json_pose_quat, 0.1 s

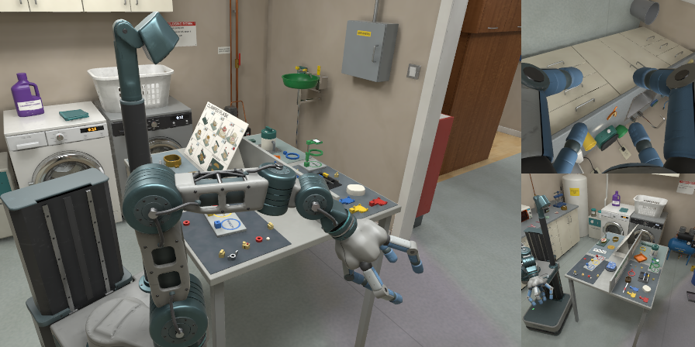R 498 410 1141, 52 48 -71, 67 29 69, 86, tips 0 -53 157, 52 0 157, 0 52 157, -52 0 157. Base. Camera 717 -229 1667, -62 65 -44, 71 70 3
{"arm": {"position": [0.498, 0.410, 1.141], "rotation": [0.107, 0.470, 0.795, 0.368], "gripper": 0.086, "thumb": [0.000, -0.053, 0.157], "index": [0.052, 0.000, 0.157], "middle": [0.000, 0.052, 0.157], "ring": [-0.052, 0.000, 0.157]}, "base": [0.000, 0.000, 0.000]}

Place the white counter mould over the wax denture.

{"arm": {"position": [0.498, 0.411, 1.141], "ring": [-0.053, 0.000, 0.157]}, "base": [0.030, 0.001, 0.095]}
